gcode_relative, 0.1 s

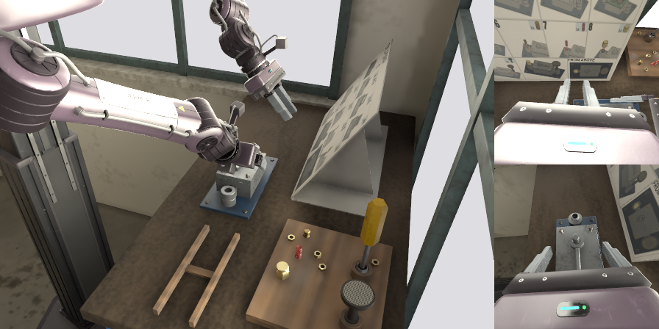R 323 256 889, -19 68 -71, 96 27 0, 98. L 369 390 975, 64 12 -76, 18 -98 0, 24. Base. Camera 788 -380 1463, -46 66 -60, 82 58 0

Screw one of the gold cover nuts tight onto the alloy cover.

T1 G91 G1 X1.3 Y-6.5 Z9.3 A-0.1 B0.1 C-0.5 S98.3
T2 G91 G1 X6.7 Y-10.7 Z-1.5 A-0.5 B1.6 C2.4 S24.2
